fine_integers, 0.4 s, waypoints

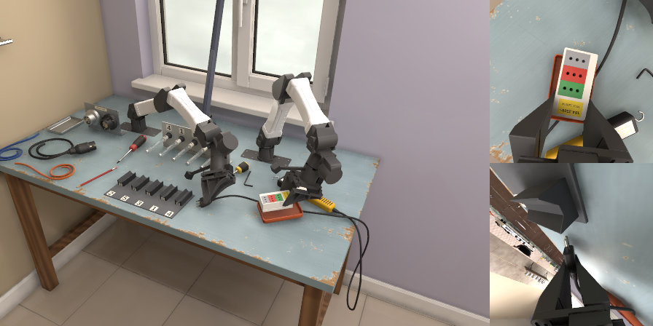R 444 220 25, 75 33 -57, -65 23 -73, 14. L 379 463 65, 15 -30 -94, -84 -55 4, 50. Camera 1415 703 853, -80 -29 -53, -36 93 3
44358,22027,2459,-14932,16139,-3765,1356,37879,46270,6549,25658,-13772,4099,4981

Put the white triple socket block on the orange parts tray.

44337,22044,2461,-14938,16140,-3751,356,36737,47064,6535,25653,-13701,4037,3977
